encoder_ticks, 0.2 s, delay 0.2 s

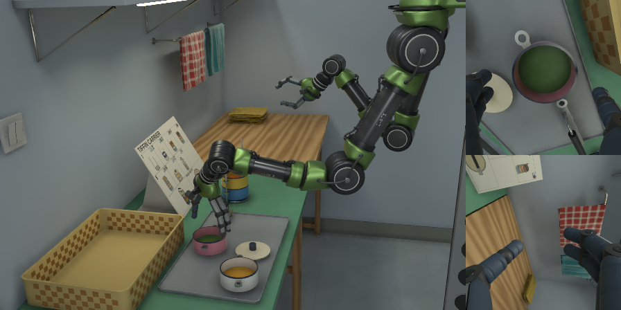R joints 0 5 136 0 -104 0, 598 -221 361, 97 0 -23, 23 0 97, 49, tips 0 -34 145, 12 33 146, -12 33 146. L joints 22 20 85 27 -75 137, 617 388 98, 0 0 -100, 93 -36 0, 125, tips 0 71 146, 12 -70 147, -12 -70 146. Torso joints 666. Base. Camera -44 1571 787, 41 -85 -33, -91 -42 -4
2048,2105,3599,2047,861,2050,49,0,-34,145,12,33,146,-12,33,146,2301,2280,3012,2356,1190,3606,125,0,71,146,12,-70,147,-12,-70,146,666,0,0,2048

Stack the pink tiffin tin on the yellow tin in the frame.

2048,2105,3599,2047,861,2050,50,0,-34,145,12,34,147,-12,34,147,2301,2278,2978,2361,1222,3590,117,0,69,146,12,-67,147,-12,-66,146,666,0,0,2048
